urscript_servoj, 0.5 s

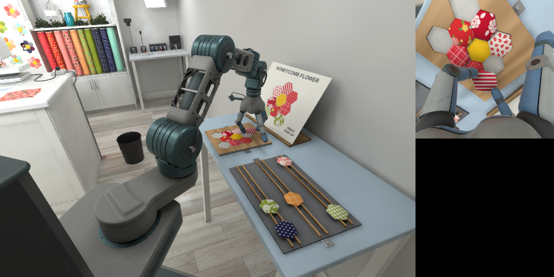R joints 29 -10 37 81 0 62 35, 635 -228 52, 0 0 -100, 58 -81 0, 48, tips 0 -33 158, 122 0 140, 0 34 157, -122 0 140. Torso joints 541. Base. Camera -216 -325 526, 80 29 -52, 31 -95 -4
servoj([0.5026, -0.1738, 0.6389, 1.4187, 0.0052, 1.0881, 0.6142])
rq_move(179)
set_thumb([0.000, -0.033, 0.158])
set_index([0.122, 0.000, 0.140])
set_middle([0.000, 0.034, 0.157])
set_ring([-0.122, 0.000, 0.140])
set_torso([0.541])
set_base([0.000, 0.000, 0.0000])

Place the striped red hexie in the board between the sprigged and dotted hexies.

servoj([0.4570, -0.1718, 0.7415, 1.3501, 0.0007, 1.0493, 0.6555])
rq_move(184)
set_thumb([0.000, -0.032, 0.157])
set_index([0.123, 0.000, 0.140])
set_middle([0.000, 0.033, 0.157])
set_ring([-0.123, 0.000, 0.140])
set_base([0.000, 0.000, -0.0003])
